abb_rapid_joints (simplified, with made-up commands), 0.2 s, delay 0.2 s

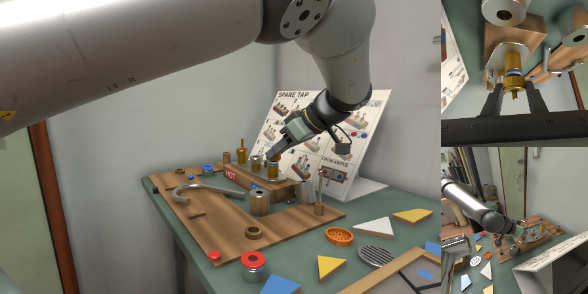R joints 49 68 53 65 -1 69 -100, 669 -104 120, 10 74 -66, -99 13 0, 36. Torso joints 461. Base. Camera 76 -345 285, 80 56 -23, 56 -82 -4
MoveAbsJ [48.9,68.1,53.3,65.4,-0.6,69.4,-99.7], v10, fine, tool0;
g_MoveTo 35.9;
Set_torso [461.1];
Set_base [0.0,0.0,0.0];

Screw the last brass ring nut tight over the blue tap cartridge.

MoveAbsJ [48.8,69.2,52.8,65.7,-0.9,68.3,-100.4], v40, fine, tool0;
g_MoveTo 25.7;
Set_base [-0.1,-0.2,0.0];
